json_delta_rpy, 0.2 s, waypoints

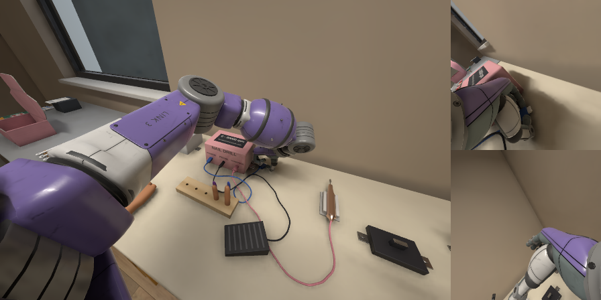R 434 -163 410, 53 73 -43, 81 -59 0, 96, tips 15 -12 123, 21 106 124, 4 106 125, -13 107 122. L 614 255 -3, 2 2 -100, -11 -99 -2, 8, tips 17 -29 106, 18 -61 108, 7 -44 75, -10 -40 66. Base. Head 43 36. Camera 182 60 405, 59 55 -58, 68 -73 0

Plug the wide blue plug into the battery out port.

{"right": {"position": {"x": 0.0, "y": 0.0, "z": 0.2}}, "left": {"position": {"x": -0.3, "y": 0.7, "z": -0.4}, "rotation": {"roll": -0.3, "pitch": -0.1, "yaw": 0.2}, "grip": 0.00, "thumb": {"thumb_x": 0.0, "thumb_y": -5.0, "thumb_z": -2.0}, "index": {"index_x": 1.0, "index_y": 6.0, "index_z": -3.0}, "middle": {"middle_x": 0.0, "middle_y": 0.0, "middle_z": -2.0}, "ring": {"ring_x": 0.0, "ring_y": 0.2, "ring_z": -0.1}}, "base": {"forward": -0.4, "left": -0.5, "turn_left": 0.0}, "head": {"pan": -0.7, "tilt": 0.0}}
